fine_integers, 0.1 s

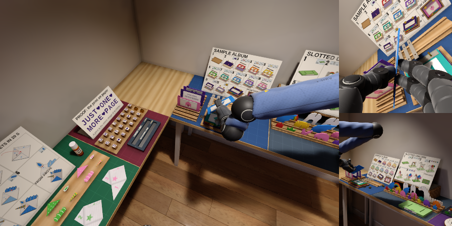R 728 -211 975, 88 -7 -46, -41 -58 -70, 0, tips 0 -10 176, 15 10 178, -15 10 178. Base. Camera 135 1 1587, 66 6 -75, 9 -100 0
72823,-21113,97478,-20898,11303,-13143,0,0,-1011,17611,1517,1009,17773,-1517,1010,17772,0,0,0

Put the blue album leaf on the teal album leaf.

72412,-21431,94684,-17678,13322,-13142,0,0,1379,16284,1517,-874,16893,-1517,-885,16878,-10,-43,-11
